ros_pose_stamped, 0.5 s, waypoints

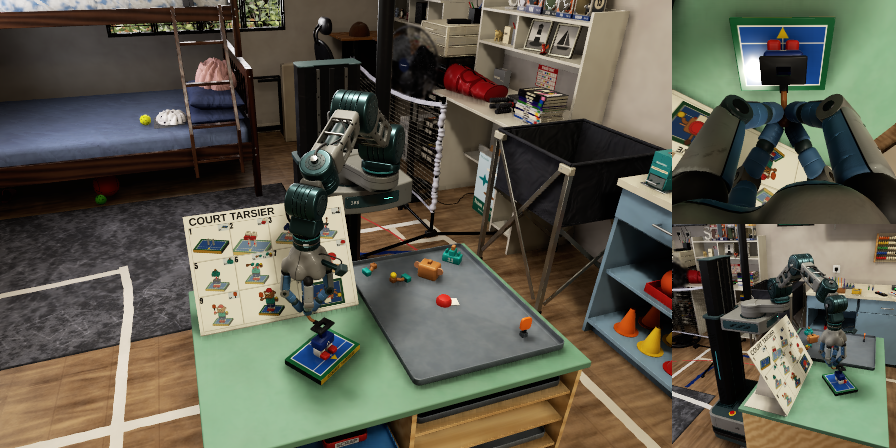R 582 -280 133, 0 -2 -100, -19 -98 2, 10, tips 0 -14 157, 15 0 157, 0 15 158, -14 0 157. Base. Camera 1481 -499 839, -84 27 -47, 31 95 0
pose: {position: {x: 0.5819, y: -0.2799, z: 0.1331}, orientation: {x: 0.995, y: -0.095, z: 0.003, w: 0.012}}
gripper: {position: 0.0098}
thumb: {thumb_x: 0.0000, thumb_y: -0.0139, thumb_z: 0.1573}
index: {index_x: 0.0147, index_y: 0.0000, index_z: 0.1572}
middle: {middle_x: 0.0000, middle_y: 0.0149, middle_z: 0.1576}
ring: {ring_x: -0.0142, ring_y: 0.0000, ring_z: 0.1573}
base: {forward: 0.0000, left: 0.0000, turn_left: 0.000}

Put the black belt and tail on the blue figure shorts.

pose: {position: {x: 0.5819, y: -0.2802, z: 0.1222}, orientation: {x: 0.995, y: -0.097, z: 0.005, w: 0.020}}
gripper: {position: 0.0000}
thumb: {thumb_x: 0.0000, thumb_y: -0.0021, thumb_z: 0.1511}
index: {index_x: -0.0032, index_y: 0.0000, index_z: 0.1471}
middle: {middle_x: 0.0000, middle_y: -0.0039, middle_z: 0.1472}
ring: {ring_x: 0.0044, ring_y: 0.0000, ring_z: 0.1471}
